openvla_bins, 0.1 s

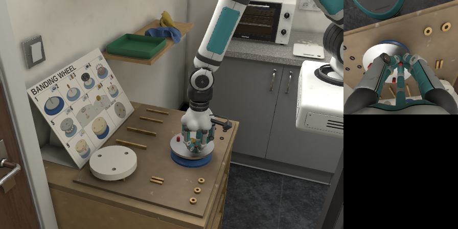R 80 106 1071, -2 86 51, -100 2 -6, 6, tips 0 -11 146, 10 -3 147, 6 9 147, -6 9 146, -11 -3 146. Base. Camera 1562, 2 -86 -51

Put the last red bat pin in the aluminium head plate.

128 129 128 128 128 128 4 128 128 128 128 128 128 128 128 128 128 128 128 128 128 128 128 128 128
